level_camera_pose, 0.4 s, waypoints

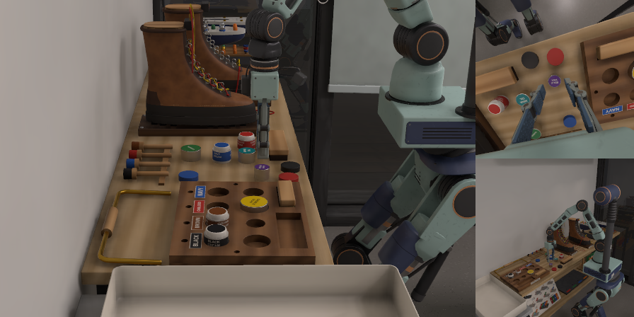R 64 605 1624, 0 100 0, 1 0 -100, 49. Base. Camera 687, 0 37 93, 100 -1 0
R516651656500600500501500400049 B500500500

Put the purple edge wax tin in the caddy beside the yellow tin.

R516662656500600501501501400049
